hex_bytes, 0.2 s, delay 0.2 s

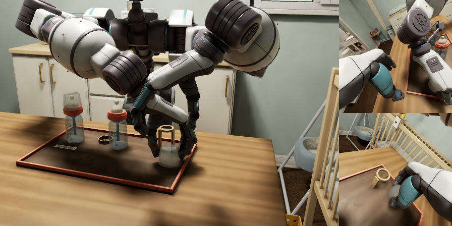R 6 394 809, 0 100 0, 99 0 15, 45, tips 21 24 154, 29 88 155, 5 90 155. L 0 258 665, -3 100 9, 97 1 24, 88, tips 21 -4 153, 30 -112 155, 6 -112 155. Camera 436, 1 33 94, 100 -2 0

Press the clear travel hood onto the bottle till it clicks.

7FC7F57E7800800800C308028667F18017C07F18007E07F68017FA80080080080042A800800800800800800800800800
